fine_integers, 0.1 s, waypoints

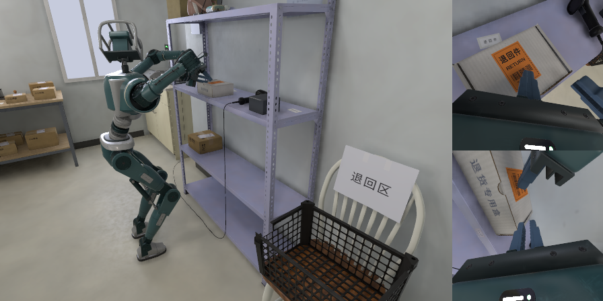R 477 -110 1132, 96 -1 -28, 28 1 96, 11. L 548 -34 1120, 48 -47 -74, -71 -71 0, 0. Base. Camera -317 -1678 1406, 47 79 -40, 85 -52 -3
47748,-10967,113215,14126,14158,10465,1116,54820,-3404,111981,24983,-10343,9620,0,0,0,0

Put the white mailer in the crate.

47808,-10903,113159,14164,14108,10383,1116,54184,-3395,110331,24990,-10343,9577,42,8,-26,-2
